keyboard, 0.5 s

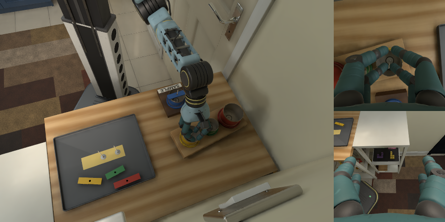R -732 485 365, 30 65 -70, -93 5 -35, 112, tips 19 -66 131, 19 66 131, -19 66 131, -19 -66 131. L 130 620 228, 12 91 -40, -98 4 -21, 3, tips 19 10 129, 19 -9 129, -19 -9 131, -19 8 130. Base. Camera 734, 6 89 45, 100 -6 0

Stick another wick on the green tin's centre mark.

L> a28 r47 s6 e2 z13 thumb 0 4 1 index 0 -5 2 middle 0 -7 0 ring 0 7 1
